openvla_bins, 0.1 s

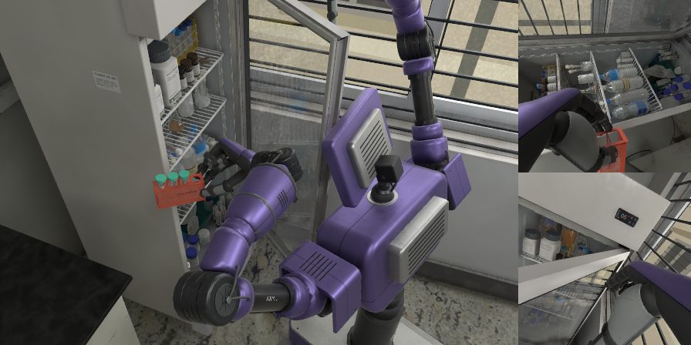R 163 -541 1626, -19 76 62, -82 -47 32, 168, tips 26 -19 216, 37 182 218, 7 183 219, -22 184 213, -49 181 180. L -178 39 1593, -82 49 29, 16 69 -71, 40, tips 27 -50 217, 41 -113 218, 11 -120 220, -18 -75 98, -39 -73 89. Camera 1393, 0 -71 -70

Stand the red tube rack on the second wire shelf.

128 128 128 128 128 128 255 128 128 128 128 128 128 128 128 128 128 128 128 128 128 128 140 121 128 127 137 138 38 127 128 127 128 127 128 129 129 127 128 128 128 128 128 128
